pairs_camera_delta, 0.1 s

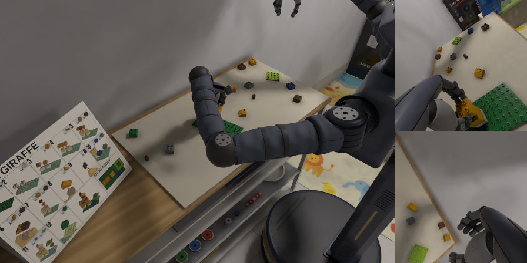R 378 -508 1325, 0 72 70, -94 -24 24, 44, tips 15 17 124, 21 76 125, 4 76 125, -12 77 122, -28 79 109. L 75 -97 1220, 0 72 70, -54 59 -61, 26, tips 15 -26 124, 24 -67 125, 7 -67 125, -10 -43 56, -22 -42 51. Camera 889, 0 -72 -70

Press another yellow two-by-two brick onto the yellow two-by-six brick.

R: position x=+0 y=+0 z=+0 grip=-1 thumb thumb_x=+0 thumb_y=+0 thumb_z=+0 index index_x=+0 index_y=+0 index_z=+0 middle middle_x=+0 middle_y=+0 middle_z=+0 ring ring_x=+0 ring_y=+0 ring_z=+0 little little_x=+0 little_y=+0 little_z=+0 | L: position x=-5 y=+5 z=+3 rotation rx=-0.1 ry=-0.1 rz=+0.2 grip=-15 thumb thumb_x=+2 thumb_y=-27 thumb_z=-10 index index_x=-3 index_y=+14 index_z=-5 middle middle_x=-1 middle_y=+15 middle_z=-6 ring ring_x=+0 ring_y=+0 ring_z=+0 little little_x=+0 little_y=+0 little_z=+0
